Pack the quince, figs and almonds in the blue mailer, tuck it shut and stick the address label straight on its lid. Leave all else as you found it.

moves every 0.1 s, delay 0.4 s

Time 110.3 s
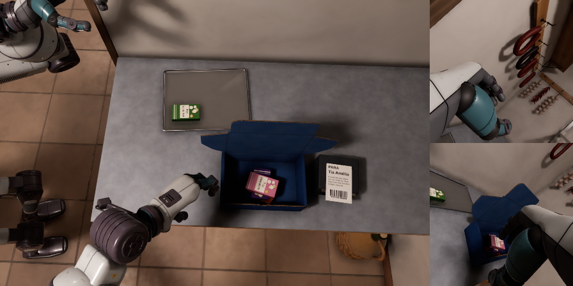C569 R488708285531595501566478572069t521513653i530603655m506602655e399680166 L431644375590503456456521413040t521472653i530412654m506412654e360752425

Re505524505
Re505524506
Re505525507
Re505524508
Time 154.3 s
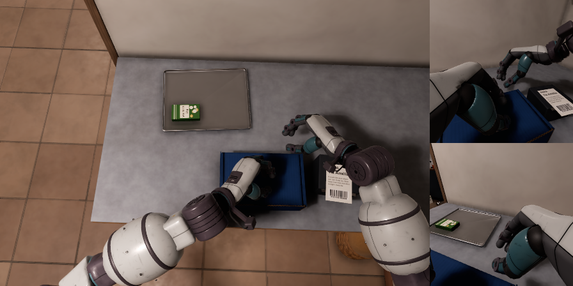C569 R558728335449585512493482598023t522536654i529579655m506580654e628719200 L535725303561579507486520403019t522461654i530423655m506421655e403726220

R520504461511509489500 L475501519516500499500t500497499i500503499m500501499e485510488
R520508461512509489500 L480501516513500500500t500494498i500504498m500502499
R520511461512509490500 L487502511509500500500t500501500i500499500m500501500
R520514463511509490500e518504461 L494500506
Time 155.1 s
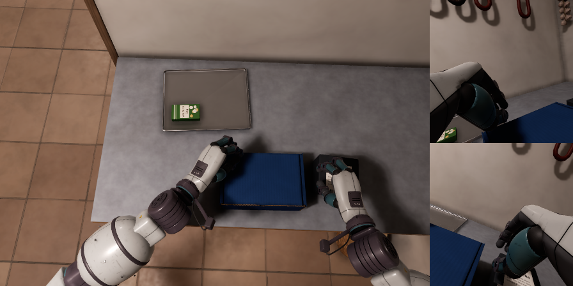C569 R578727304484583554509447584023t522536654i529579655m506580654e655721164 L515725320561568541484560422001t522451652i530432653m506428654e390734210

R511512487505505494500
R506507494502503497500
hold
hold
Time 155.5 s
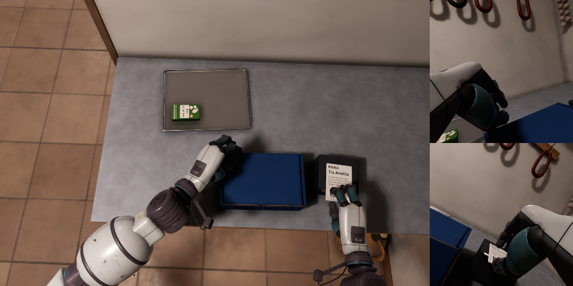C569 R586734291502573568510432573023t522536654i529579655m506580654e661723149 L514725321561568541484561422006t522455653i530429654m506428654e390735210

R501501501500501500500
hold
L500500500501500500500
hold
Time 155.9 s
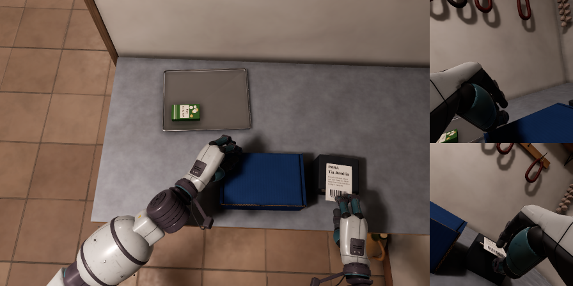C569 R589736287509569571509428569023t522536654i529579655m506580654e662724145 L514725321561568541485561422006t522455653i530429654m506428654e390735210

hold
R500504506
R501507513
R501506515e496504510
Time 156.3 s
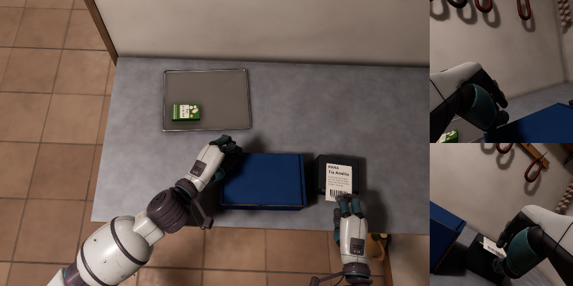C569 R590737287510569571510428569023t522536654i529579655m506580654e662725145 L514725321561568542485562423006t522455653i530429654m506428654e390735210

R502503514
R502500513
R501500511
R501500506
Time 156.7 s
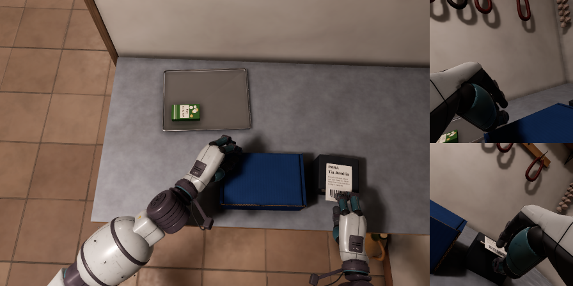C569 R590738290510569571510428569023t522536654i529579655m506580654e660727147 L514725321561568542485562423006t522455653i530429654m506428654e390735209

hold
hold
hold
R500499499t500504500i500495500m500497500
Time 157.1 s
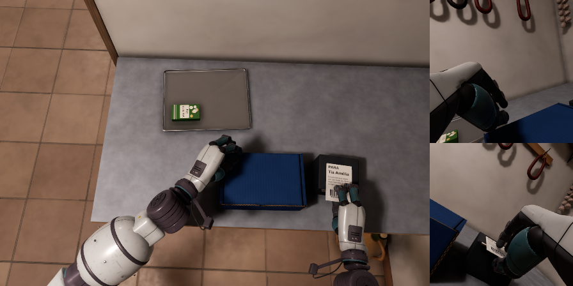C569 R590739296510570571510428569023t522536654i529579655m506580654e659728151 L514725321561568542485562423006t522455653i530429654m506428654e390735210

R500499498t500506500i500494500m500495500
R499499497i500494499
R499498497t499506499i500493499m500495500
R500498497t499505500i500494500m500495500
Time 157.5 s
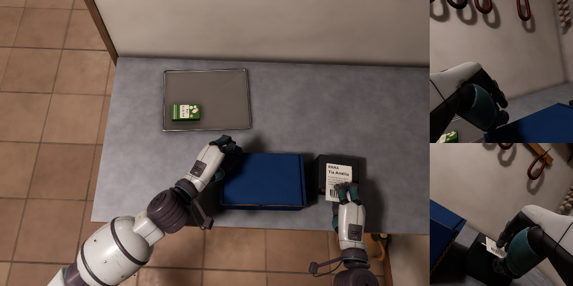C569 R591739296510569571510428569023t522536654i529579655m506580654e659728151 L514725321561567542485562423006t522455653i530429654m506428654e390735210

R500498497t500505500m500495500
R499499497t500504500i500495500m500495500
R499499497t500505500i500500499m500495500
R500499498t500500499m500495500
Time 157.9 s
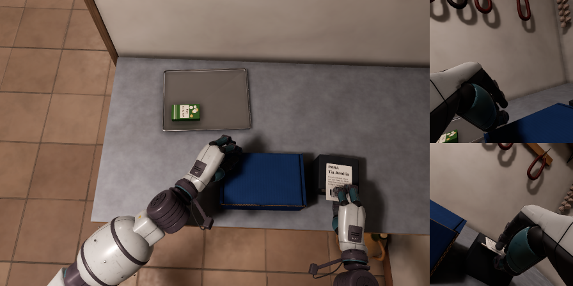C569 R590738295510569571510428569011t522542653i529572654m506575654e659728150 L514725321561568542485562423006t522455653i530429654m506428654e390735210

R500499499t501507498i500493498m500498499
R500499500t501513495i500489497m501496497
R500499500t502519493i500486496m501494496
R500499500
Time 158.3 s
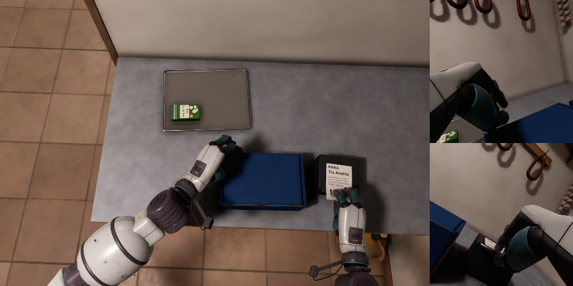C569 R590738294510569571510428569003t521546654i530569655m506570655e660727150 L514725321561568542485562423006t522455653i530429654m506428654e390735210

R500498500i499486495
R500492500
R500485501
R500477503t501515495
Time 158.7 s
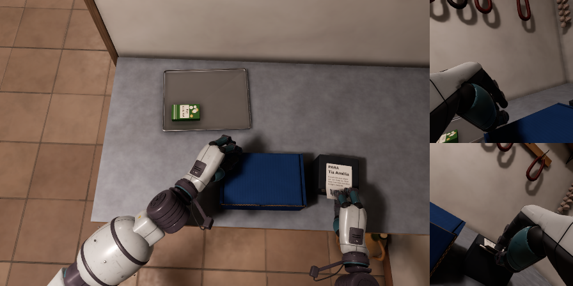C569 R590737294510569571510428569000t522549653i530568655m506569654e660727150 L514725321561567542485562423006t522455653i530429654m506428654e390735210

R501473507m500495497e501488508
R501470508e500488510
R501467507e500489509
R500464502
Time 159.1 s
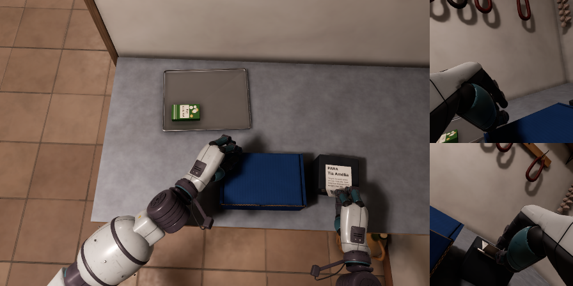C569 R590734294510569571510428569000t522551652i530566655m506568654e660726150 L514725321561568542485562423006t522455653i530429654m506428654e390735210

R500461496
R499468494
R499477495
R499489497
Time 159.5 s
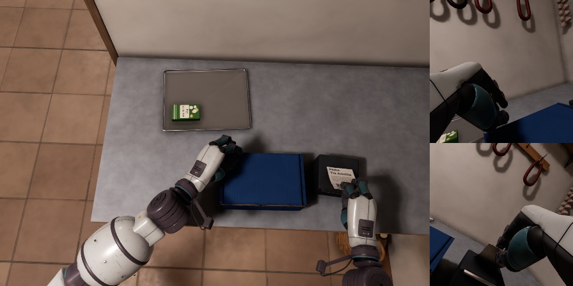C569 R591721297510570571510428569000t521551652i530566655m506568654e660721154 L514725321561568542485562423006t522455653i530429654m506428654e390735210

hold
hold
hold
R490500503500499500500
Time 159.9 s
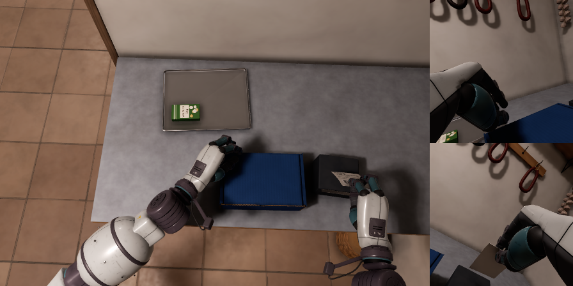C569 R590707295510569571510428569000t521551652i530566655m506568654e660717156 L514725321561567542485562423006t522455653i530429654m506428654e390735209

R478500506e491505518
R466501509500499500500
R457501512500498501500t502513495i500487494
R452501513500498501500e475516538
